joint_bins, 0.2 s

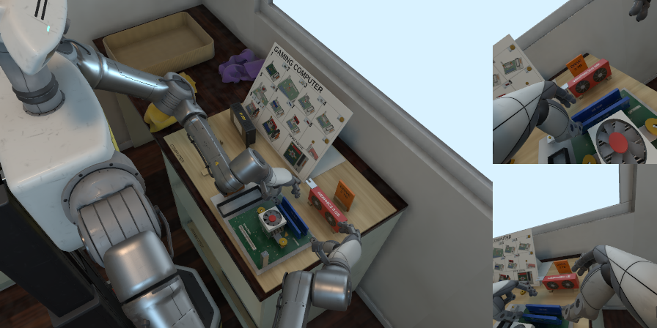R joints -1 66 -34 117 37 -15 79, 530 -304 185, 13 75 -64, 99 -17 0, 69, tips 12 8 134, 26 94 136, 7 94 135, -11 43 71. L joints 47 15 -84 97 12 -82 97, 525 -103 87, -5 -7 -100, -100 4 5, 50, tips 17 -42 133, 25 -108 136, 6 -108 136, -11 -46 60. Torso joints 886. Base. Camera 81 -602 1133, 33 51 -79, 84 -53 0

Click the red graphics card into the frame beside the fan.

128 128 128 128 128 128 128 171 128 128 128 128 128 128 128 128 128 128 128 128 123 127 125 125 123 131 130 125 128 128 128 128 127 128 128 128 128 128 128 128 128 128 128 128
